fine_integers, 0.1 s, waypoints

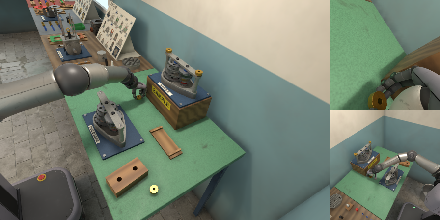R 653 0 27, 0 0 -100, 98 18 0, 23, tips 13 21 104, 20 56 105, 5 57 105, -8 35 48. Base. Camera 301 -685 636, 46 59 -67, 84 -54 10
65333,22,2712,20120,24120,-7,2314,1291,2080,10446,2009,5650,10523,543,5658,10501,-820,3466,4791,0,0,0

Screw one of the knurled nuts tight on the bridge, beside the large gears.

64425,-95,6616,20263,24047,-14,882,1370,3209,10194,1907,5005,10322,533,5101,10311,-817,3474,4779,19,-9,0
